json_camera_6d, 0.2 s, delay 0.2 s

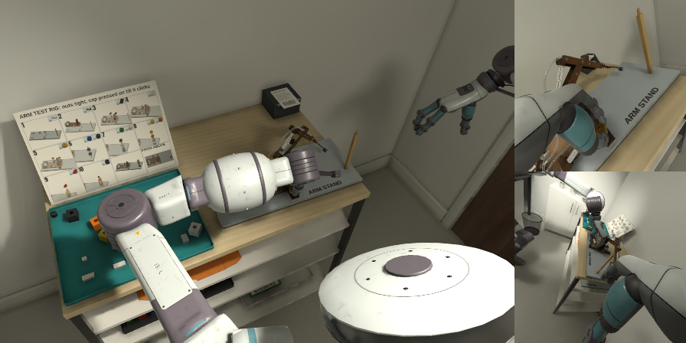R 576 -131 1208, -4 66 75, -100 -2 -4, 119, tips 21 -14 152, 30 130 154, 6 130 155. L 117 47 1242, -3 66 75, 11 75 -66, 17, tips 22 -39 152, 33 -76 153, 8 -77 153. Base. Camera 1015, 4 -67 -75
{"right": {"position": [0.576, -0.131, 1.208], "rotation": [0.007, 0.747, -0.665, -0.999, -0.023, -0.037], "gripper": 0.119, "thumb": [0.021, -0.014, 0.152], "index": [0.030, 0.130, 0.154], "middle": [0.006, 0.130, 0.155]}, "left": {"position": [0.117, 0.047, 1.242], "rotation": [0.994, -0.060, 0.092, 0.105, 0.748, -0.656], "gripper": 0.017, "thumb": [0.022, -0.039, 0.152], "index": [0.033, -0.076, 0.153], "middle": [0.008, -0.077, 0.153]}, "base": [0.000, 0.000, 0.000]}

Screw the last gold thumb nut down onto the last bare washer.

{"right": {"position": [0.576, -0.131, 1.209], "rotation": [0.007, 0.746, -0.665, -0.999, -0.023, -0.037], "gripper": 0.119, "thumb": [0.021, -0.014, 0.152], "index": [0.030, 0.130, 0.154], "middle": [0.006, 0.130, 0.155]}, "left": {"position": [0.116, 0.045, 1.243], "rotation": [0.959, 0.232, -0.163, -0.281, 0.712, -0.644], "gripper": 0.003, "thumb": [0.023, -0.059, 0.146], "index": [0.032, -0.069, 0.151], "middle": [0.008, -0.070, 0.150]}, "base": [0.000, 0.000, 0.000]}
